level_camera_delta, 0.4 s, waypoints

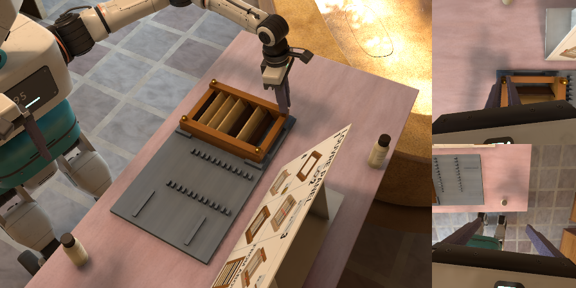R -406 691 462, 0 100 0, -64 0 -77, 128. L 167 944 859, 19 98 -8, -37 0 -93, 15. Base. Camera 1023, -3 79 61, 100 3 0

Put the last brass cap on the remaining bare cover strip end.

R501499500 L500501500500499501510 B500500500
